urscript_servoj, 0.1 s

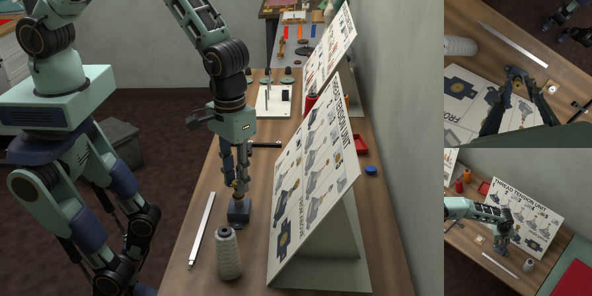R joints 10 47 -17 90 17 46 97, 541 -203 100, 0 0 -100, -76 65 0, 34. Torso joints 402. Base. Camera 723 -957 654, -23 83 -52, 97 21 -8
servoj([0.1715, 0.8132, -0.2958, 1.5745, 0.2982, 0.7993, 1.6942])
rq_move(192)
set_torso([0.402])
set_base([0.000, 0.000, 0.0000])

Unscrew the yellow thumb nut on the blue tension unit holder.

servoj([0.0845, 0.8363, -0.4198, 1.5731, 0.4123, 0.8243, 2.0984])
